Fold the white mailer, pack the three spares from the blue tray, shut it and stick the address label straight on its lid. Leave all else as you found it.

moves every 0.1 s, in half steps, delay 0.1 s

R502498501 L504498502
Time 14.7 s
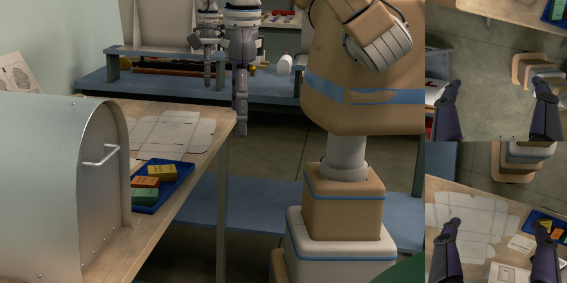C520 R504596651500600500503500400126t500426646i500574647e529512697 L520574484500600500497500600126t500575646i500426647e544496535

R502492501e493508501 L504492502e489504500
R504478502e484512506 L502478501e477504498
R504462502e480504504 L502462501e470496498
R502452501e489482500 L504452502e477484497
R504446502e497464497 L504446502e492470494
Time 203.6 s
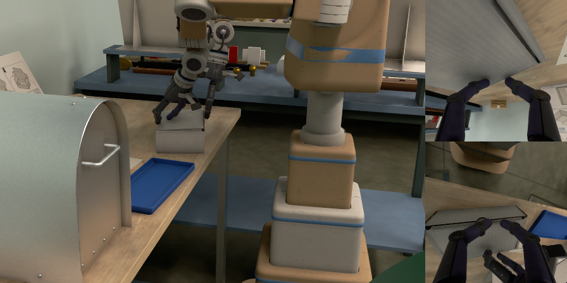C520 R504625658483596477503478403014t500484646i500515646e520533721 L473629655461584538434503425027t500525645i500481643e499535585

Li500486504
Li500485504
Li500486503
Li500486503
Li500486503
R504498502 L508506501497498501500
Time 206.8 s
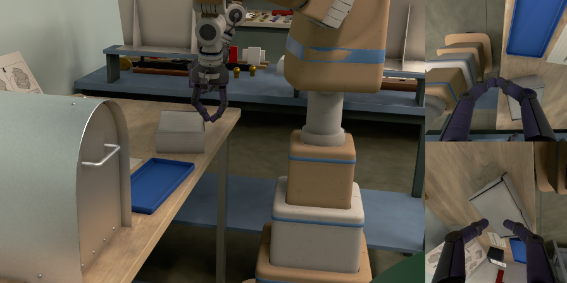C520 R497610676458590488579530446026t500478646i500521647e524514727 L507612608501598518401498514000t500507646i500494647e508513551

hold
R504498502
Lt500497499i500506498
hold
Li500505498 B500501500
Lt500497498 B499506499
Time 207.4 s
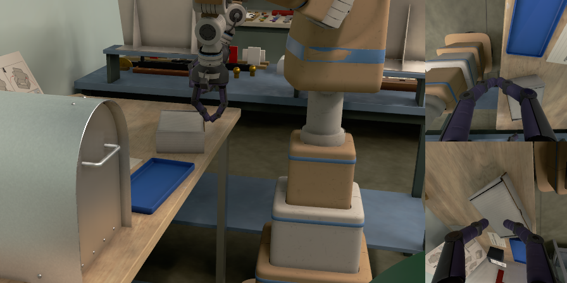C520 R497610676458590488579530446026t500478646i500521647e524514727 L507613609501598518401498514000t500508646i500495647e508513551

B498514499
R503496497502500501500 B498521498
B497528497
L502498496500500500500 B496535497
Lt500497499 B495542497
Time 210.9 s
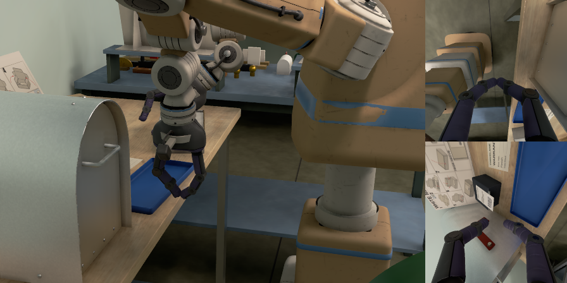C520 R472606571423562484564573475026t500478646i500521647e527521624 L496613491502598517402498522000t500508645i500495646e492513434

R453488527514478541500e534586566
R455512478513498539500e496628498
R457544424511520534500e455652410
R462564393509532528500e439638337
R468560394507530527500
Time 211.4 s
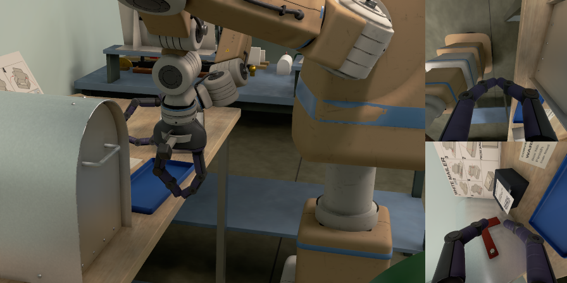C520 R459611565408538490539591488026t500478646i500521647e528548628 L496612491502599517402498522000t500508645i500495646e492513434

R471550437505518522500
R471538491502508514500
R482524512501502507500
hold
R502498501
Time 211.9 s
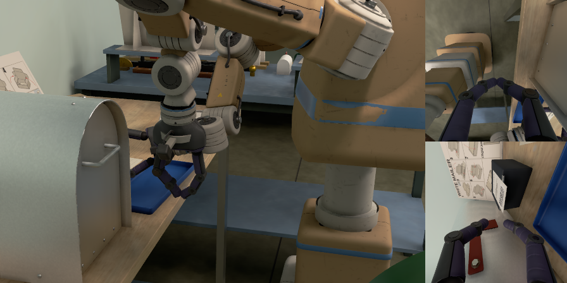C520 R452622555403525501524596487026t500478646i500521647e524565601 L496612491502599517402498522000t500508645i500495646e492513434

hold
hold
hold
R495526515503500503500
R483550528504500506500e527554494
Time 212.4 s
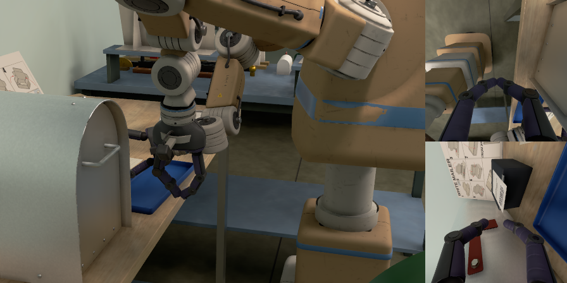C520 R451622555403525501524596488026t500478646i500521647e524565601 L496612491502598517402498522000t500508645i500495646e492513434

R466540531e531558505
R456518531501500503500e526544510
R463506525e517526506
R476500520e511512505
R489498510
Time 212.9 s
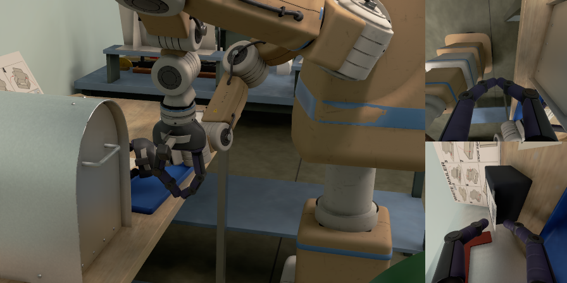C520 R441630562402522502521597489026t500478646i500521647e530577601 L496612491502598517402498522000t500508645i500495646e492513434

hold
R502496501
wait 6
Rt500504500i500495500
hold
Rt500504500i500495500
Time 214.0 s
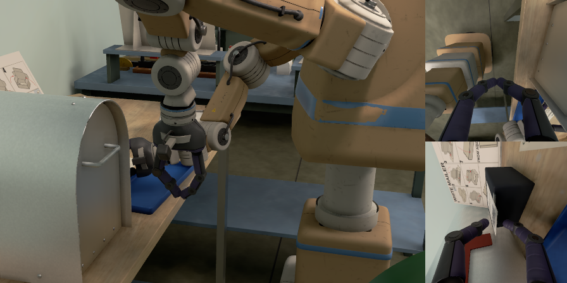C520 R440630563402522502521597489023t500480646i500519647e530577601 L496612491502598517402498522000t500508645i500495646e492513434

Rt500504500i500495500
Rt500504500i500495500
Rt500504500i500495500
Rt500504500i500495500
Rt500504500i500495500
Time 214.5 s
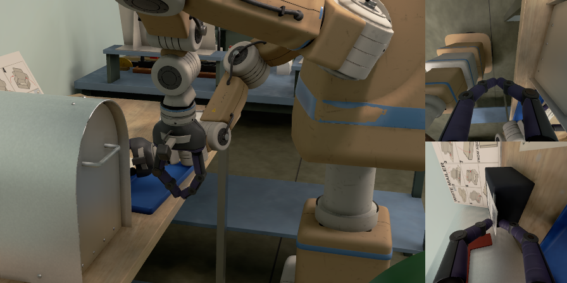C520 R440630563402522502521597489009t500486646i500512647e530577601 L496612491502598517402498522000t500508645i500495646e492513434

Rt500504500i500495500
Rt500504500i500495500
Rt500504500i500495500
R502496501t500504500i500497500
Rt500505498i500492496
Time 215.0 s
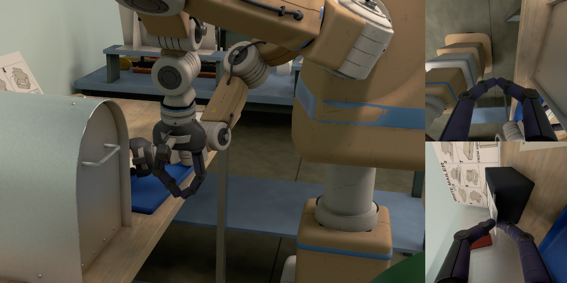C520 R440630563402522502521597489000t500491646i500506647e530577601 L496612491502598517402498522000t500508645i500495646e492513434

Rt500514492i500478487
Rt500522486i500466476
Rt500523485i500465475
Rt500523486
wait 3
R506494501
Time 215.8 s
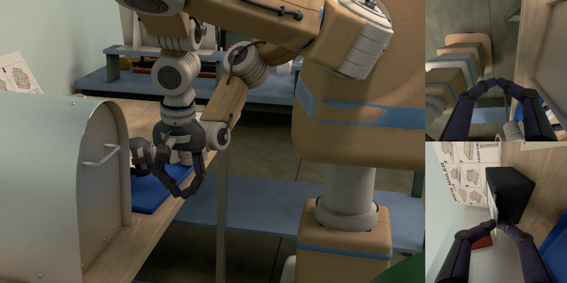C520 R440630563402522502521597489000t500494645i500504646e530577601 L496612491502598517402498522000t500508645i500495646e492513434

R509490500
R516480494498500499500
R526466490497498497500
R534448487498500495500
R541428481495500491500
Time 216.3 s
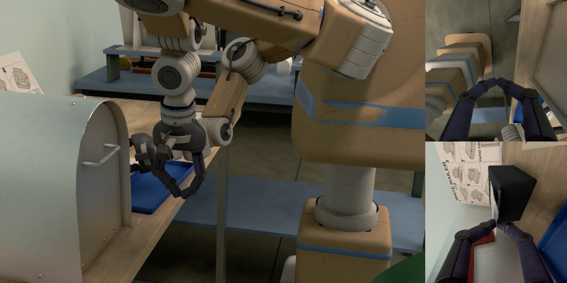C520 R443626561403523501523597489000t500494645i500504646e529574604 L496612491502598517402498522000t500508645i500495646e492513434

R549416478494500489500
R555410474493500486500
R545428478494500489500
R522460490
hold
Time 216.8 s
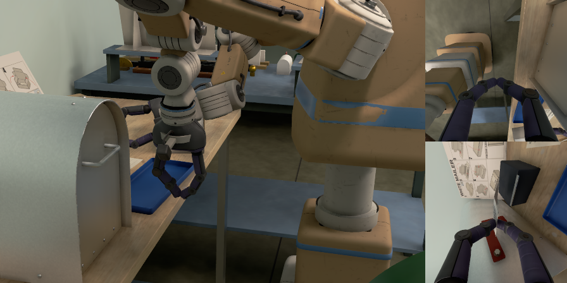C520 R455607555406534499534593484000t500494645i500504646e525562614 L496612491502598517402498522000t500508645i500495646e492513434

hold
hold
hold
hold
B501494495
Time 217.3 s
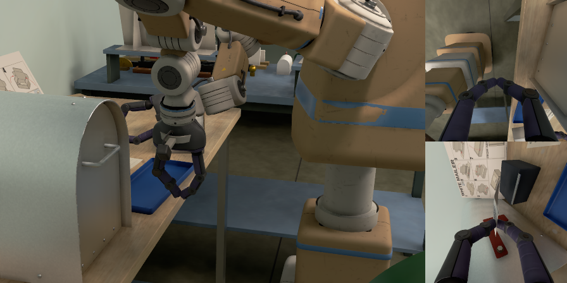C520 R456605555406534500534593484000t500494645i500504646e525562614 L496612491502598517402498522000t500508645i500495646e492513434

B503484485
B504473475
B505463467
B506453459
B507444451
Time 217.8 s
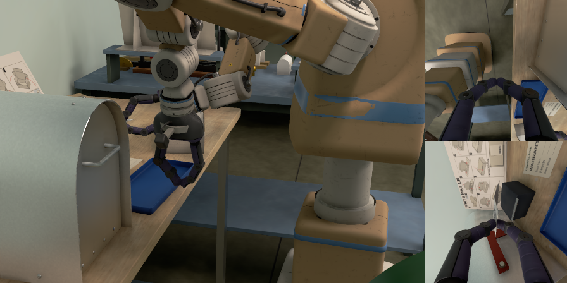C520 R459606575406534506532593481000t500494645i500504646e533561629 L495613508503598517404498529000t500508645i500495646e487513452

B508440446
B508436443
B508437444
R505496494 B508436443
B507440446
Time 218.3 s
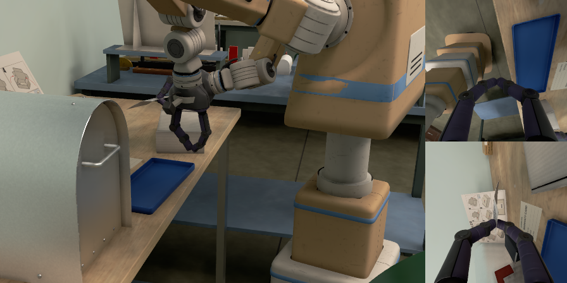C520 R477606630409534525528593475000t500494645i500504646e560561668 L499613558507598516412499547000t500508645i500495646e480513503

B507446452
B507454460
B505463468
B503474477
B502486487
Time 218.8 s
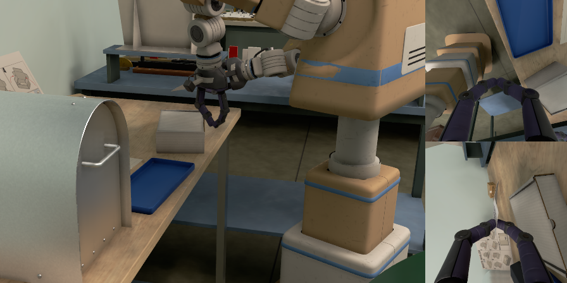C520 R501606673415534539523593471000t500494645i500504646e589561696 L511612598509599514421499561000t500508645i500495646e483513547

hold
hold
hold
hold
hold
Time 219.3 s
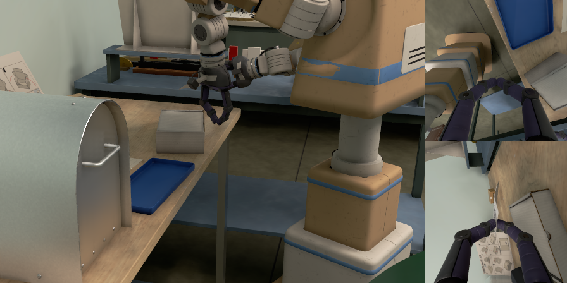C520 R505605678416534542523593470000t500494645i500504646e593562700 L512613603510598514422498563000t500508645i500495646e483513553

hold
Rt500522487i500465474
hold
hold
hold
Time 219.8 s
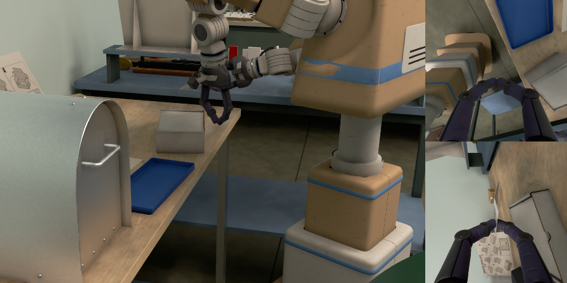C520 R505605678416534541523593470000t500494645i500504646e593562700 L512612603510598514422498563000t500508645i500495646e483513553

R495500491499476497500 L475492537507492503500
R487500485498454495500 L448488573515486507500
R486502487496446494500 L442486586516484507500
R485504485494442493500 L439486587516482507500e502506525
R484504482495440491500 L438486586517482506500e505504528
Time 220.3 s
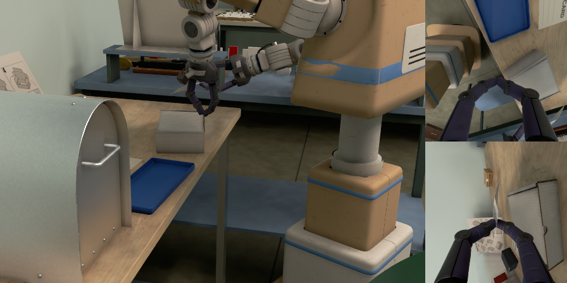C520 R501606674408538513534591478000t500494645i500504646e603565706 L501611618504597524417490554000t500508645i500495646e483514555

R484504482496440489500 L436486585518482508500
R484504482496442489500 L438486584518482508500
R483506484495444491500 L441488588516486509500
R484520486496454494500 L442496590512492512500
R487532490496466494500 L447500584510496513500
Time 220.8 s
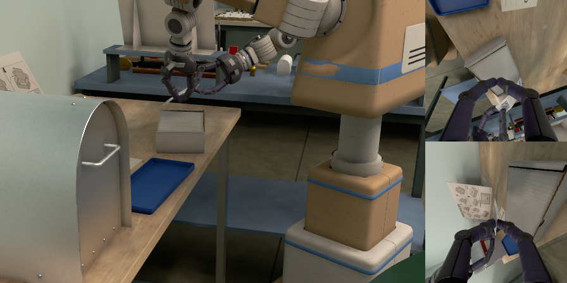C520 R495609668417544465548588497000t500494645i500504646e604557710 L483608642494593537411478540000t500508645i500495646e485517565

R494524493497480497500 L469500554507498510500
L492498518
hold
hold
R500498500
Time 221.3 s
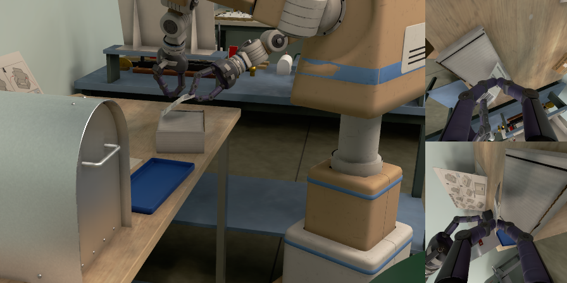C520 R494613667423545455550587501000t500494645i500504646e600558707 L477608651488591540412472538000t500508645i500495646e488520573

R500498500
L501498498
L501498498
hold
hold
R504510500 L486516536502500505500
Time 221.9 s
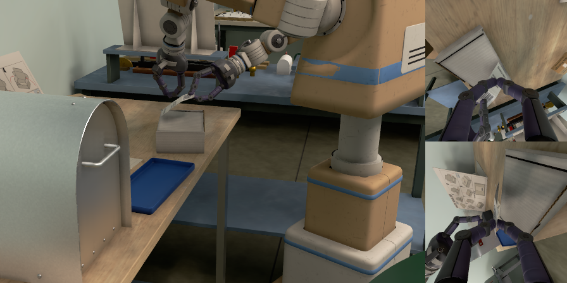C520 R494614667423545455550587501000t500494645i500504646e600558707 L477609651488591540412472538000t500508645i500495646e487520573

R506522501 L473536571503500508500
R513534501 L477544571
R520538500 L487542553502500505500
R521538498 L495544526
R516532498 L498546504
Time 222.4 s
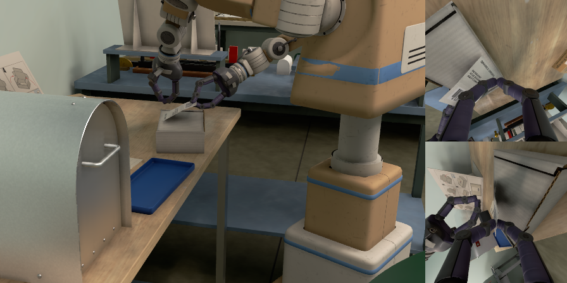C520 R496621668423545455550586501000t500494645i500504646e601562706 L472618665485590541413468538000t500508645i500495646e494531587

R510520498 L499544497
R503504497 L501534498502500501500
L503520497
L508510497
L521502496498500495500
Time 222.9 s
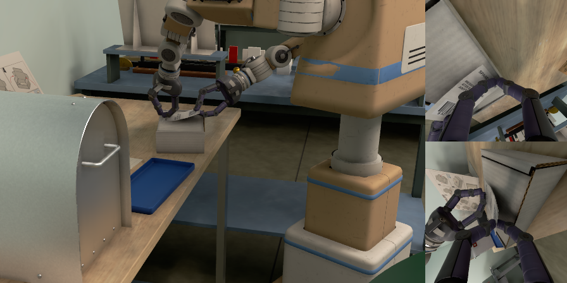C520 R498626667423545455550587501000t500494645i500504646e602565705 L471628666484589542413467537000t500508645i500495646e495539589

L538502499495500491500
L544502500496500489500
L545502498496500489500t500497499i500501500
L530508496
L517512497497500497500
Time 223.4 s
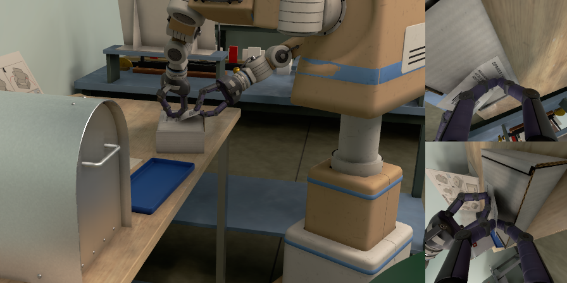C520 R498626667423545455550587501000t500494645i500504646e602565705 L479629667490591540411474538000t500509645i500497645e496538590

L510510498t500497499i500499501
L508510497499502497500t500491496i500507497
Lt500484493i500515492
Lt500482492i500518490
Rt500517491i500472482 Lt500482492
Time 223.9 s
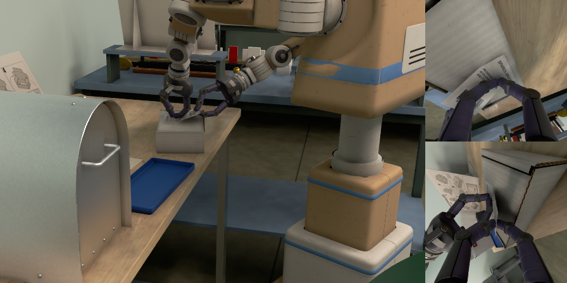C520 R498626667423545455550587501000t500494645i500504646e602565705 L481629667491592539411475538000t500510645i500499644e497539591

Rt500506497i500490495 Lt500482492
Rt500499500i500501500 Li500519490
Rt500497500i500503500
Rt500495500i500505500 Lt500482492
Rt500483500i500519500 Lt500481492
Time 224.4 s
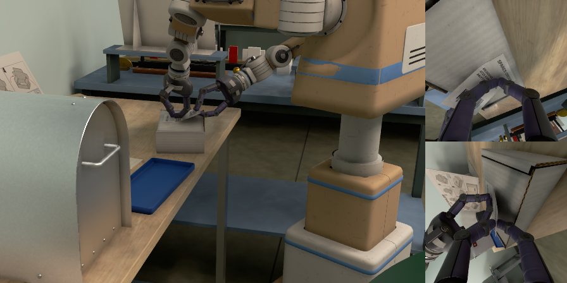C520 R498626667423545455550587501000t500492645i500506646e602565705 L481629667491591539411475538000t500510645i500499644e497539591

Rt500486501i500521500 Li500520489
Ri500520500
Ri500518500
Ri500517501
Ri500516501
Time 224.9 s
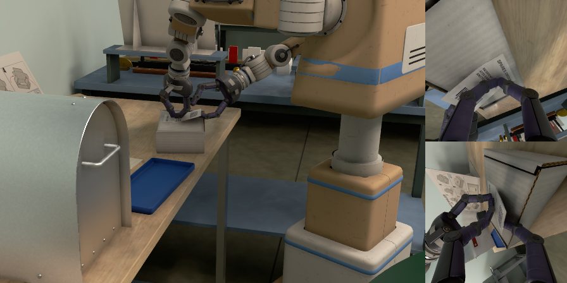C520 R498625667423545455550587501026t500477646i500519645e601565705 L481629667491591540411475538000t500509646i500499644e497539591

Ri500516502
R506504501
R506502501
R506502501i500516503
R509502500
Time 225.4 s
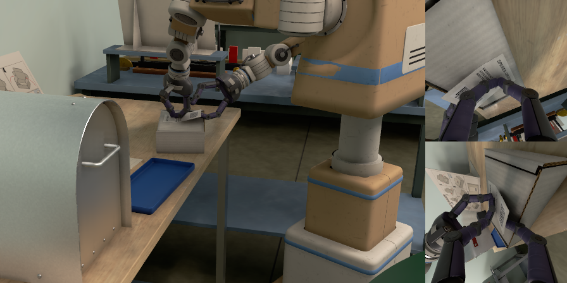C520 R498624667423545455550587501030t500477646i500523645e601564705 L481629667491591540411475538000t500509646i500499644e497539591

R513502499i500514503
R522502499
R533504499
R544504500501500498500i500509501
R546502501i500508501e526492520
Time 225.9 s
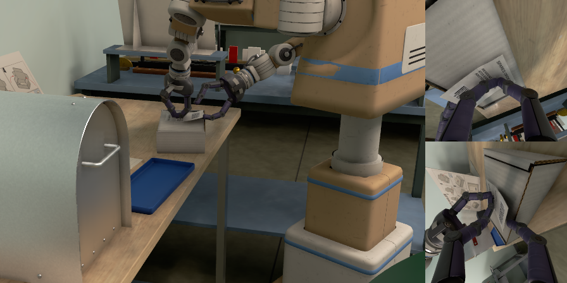C520 R502624667423545455549587501034t500477646i500527647e604564707 L481629667492591540411475538000t500508646i500498645e497539590

R526500501i500501500
R507498499i500491499
R502498496i500489498
hold
hold
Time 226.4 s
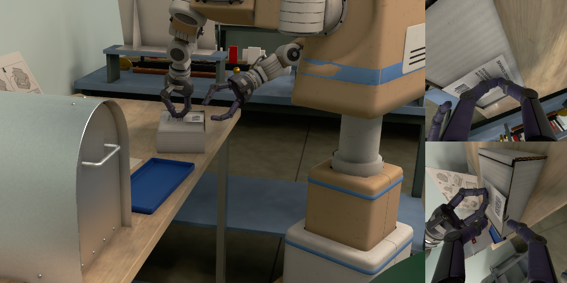C520 R507625668423545455550587501033t500477646i500526647e608563710 L481629667492591540411475538000t500508646i500498645e497539591

hold
R499498497
hold
hold
hold
L496512494
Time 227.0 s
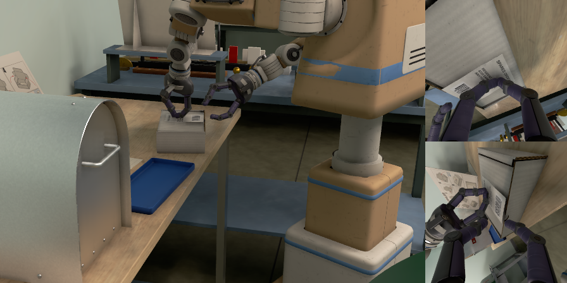C520 R507625668423545455550587501030t500477646i500524646e608563710 L481629667492591540411475538000t500508646i500498645e497539591

L490510493499500502500
L485510493
L484510493501498503500
L488510492
R499498497
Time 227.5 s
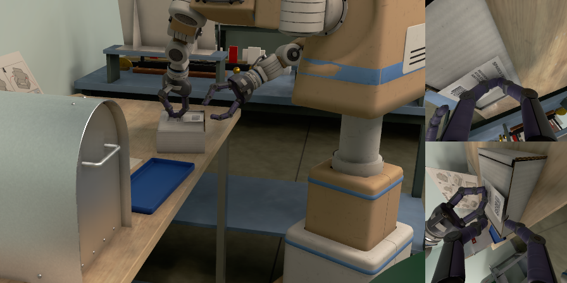C520 R507625668423545455550587501030t500477646i500524646e608563710 L479629667490591541411473538000t500508646i500498645e497539590

hold
hold
L484490491498494499500
L471470491500486496500
L465466495504478491500
R503496497 L461476494505472489500
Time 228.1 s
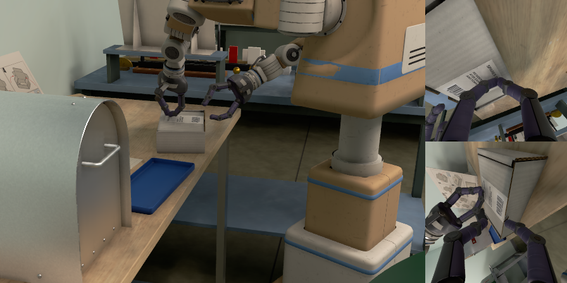C520 R506625668423545455550586501030t500477646i500524646e608563710 L475627667490591540409475534000t500508646i500497645e496538589

L468484494504474491500
L486492496
hold
L502496496
L494494495502494496500t500487494i500516492
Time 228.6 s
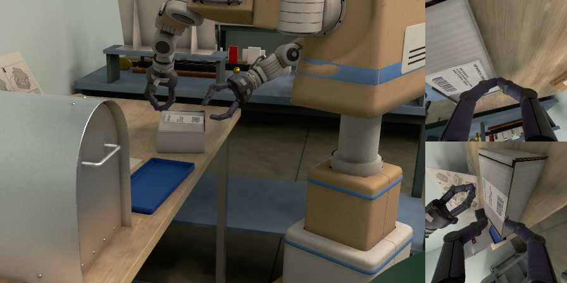C520 R507625668423545455550586501030t500477646i500524646e608563710 L469624666489591540404480518000t500508646i500497645e495538589

L481492494503484493500t500494497i500506497
L470490493502474490500t500497498i500502499
L463488494502472490500t500498498i500502499
L473488497503478493500
L491492496
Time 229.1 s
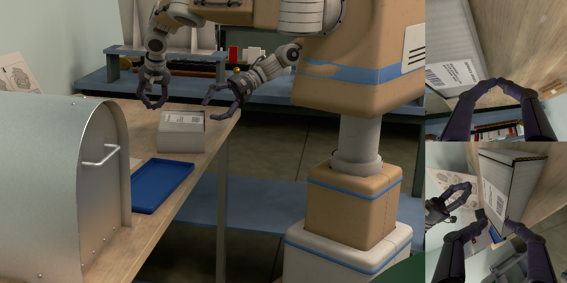C520 R507625668423545455550586501030t500477646i500524646e608563710 L462622666488591540401486501000t500509646i500496646e497540591

Li500502499
Lt500497499
L504498495
hold
L505498494
L506496492
L506496492
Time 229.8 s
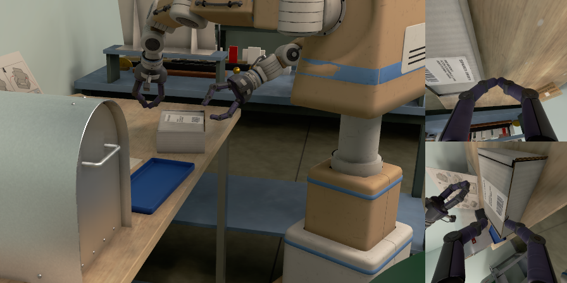C520 R507625668423545455550586501030t500477646i500524646e608563710 L461622666488591540401488497000t500509646i500495646e497540591

L505496494
hold
hold
Li500487501
Lt500496499i500487500
Li500480504
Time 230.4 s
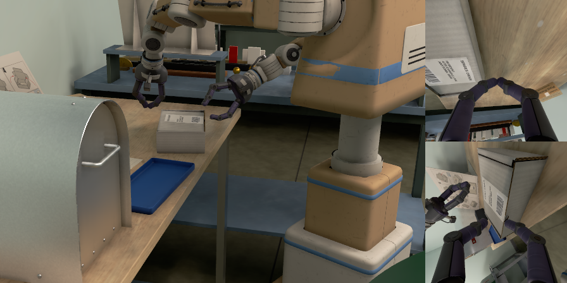C520 R507625668423545455550586501030t500477646i500524646e608563710 L461621665488591540401488497000t500509646i500494646e496540590

Li500477505
Lt500499500i500477504
Lt500499500i500476502
Li500476500
Lt500499500i500477498
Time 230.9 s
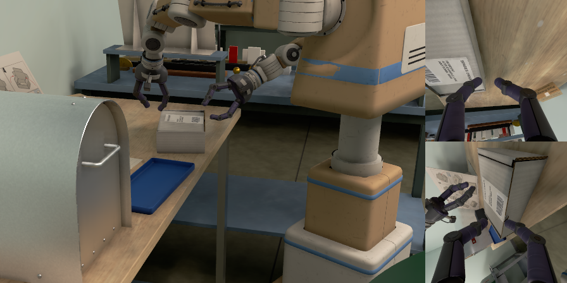C520 R507625668423545455550586501030t500477646i500524646e608563710 L461621665488591540401488497026t500505645i500462651e496540590

Li500478496
Li500482496
Li500487497
Li500491498
L502500495
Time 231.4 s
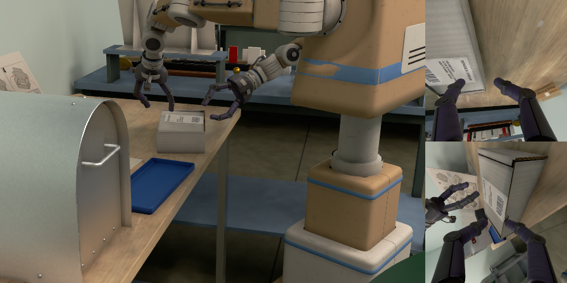C520 R507625668423545455550586501030t500477646i500524646e608563710 L461621665488591540401488497056t500504645i500431648e496540590

L502512495
L504524495
L504524495i500499500
L502514495
L504510495
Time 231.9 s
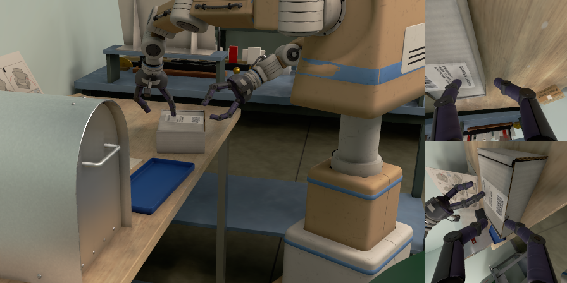C520 R507625668423545455550586501030t500477646i500524646e608563710 L461626665488591540401488497061t500504645i500426647e498543591

L504506495
L504504495
Li500502500
hold
Li500503501
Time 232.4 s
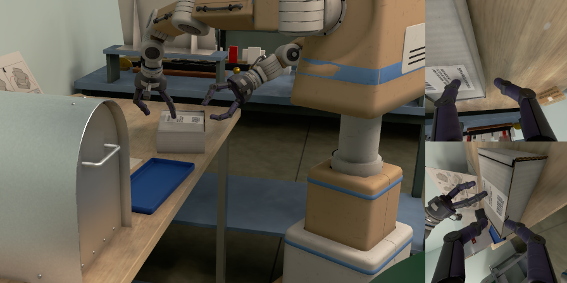C520 R507625668423545455550586501030t500477646i500524646e608563710 L461627665488591541401489497062t500504645i500425646e498545592

L505502494499498502500i500503502
L507500490501490494500i500504503
L507498484503480488500
L506500481504476486500i500502501
L508504477503474484500i500499499
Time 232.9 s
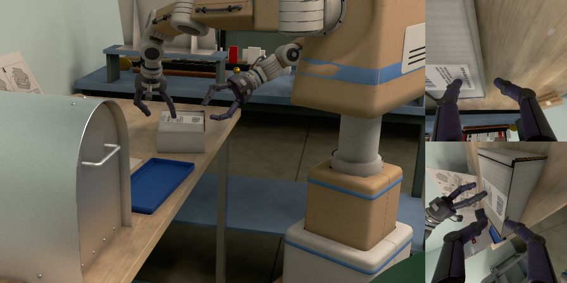C520 R507625668423545455550586501030t500477646i500524646e608563710 L462628664490591541401494489059t500504645i500428648e497545590

L508508477504474482500i500498498
L507508479504476482500i500497498
L504508480504476482500
L506510481506476483500
L506510487
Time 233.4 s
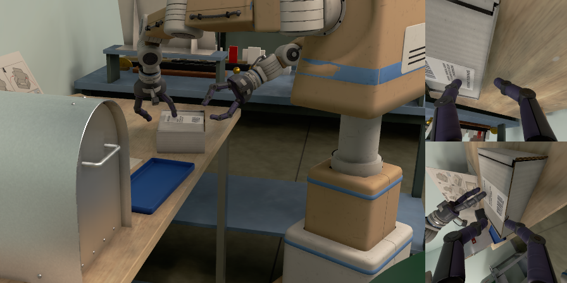C520 R507625668423545455550586501030t500477646i500524646e608563710 L462630660495591542407511466061t500504645i500427647e493547585

L503510493502496496500
L504508495
L502504496
L499502497i500501501
L495500496i500502502
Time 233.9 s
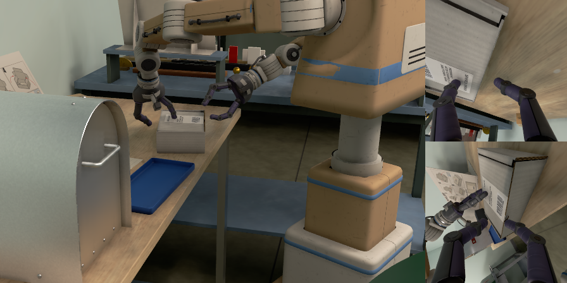C520 R507625668423545455550586501030t500477646i500524646e608563710 L463633658497590544410517460062t500504645i500425646e492549583

L493498497i500505503
L493498497i500509504
L495498496i500513505
L498498495i500514505
hold
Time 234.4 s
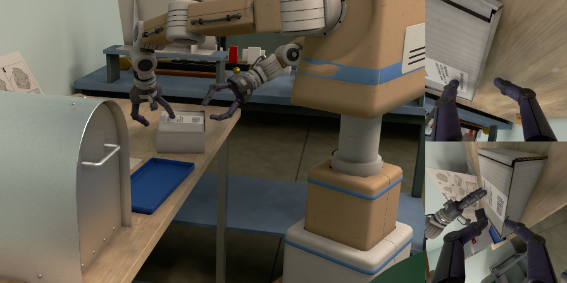C520 R507625668423545455550586501030t500477646i500524646e608563710 L461633659498590544410517461065t500504645i500423646e494550585

hold
L501504494
L501508494
L496510494
L492510494
